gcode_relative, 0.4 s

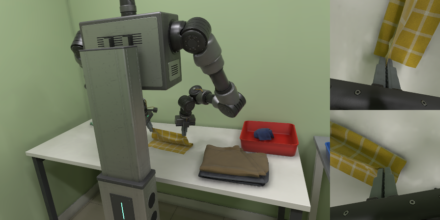R 390 -78 90, 21 19 -96, 49 -87 -6, 2. L 414 149 87, 30 -19 -94, -95 3 -31, 2. Base. Camera -789 -499 636, 87 39 -30, 39 -92 -8

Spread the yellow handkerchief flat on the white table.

T1 G91 G1 X18.5 Y-3.3 Z15.5 A-2.6 B2.5 C15.8 S4.2
T2 G91 G1 X20.3 Y-2.3 Z14.0 A0.0 B3.1 C0.0 S0.4
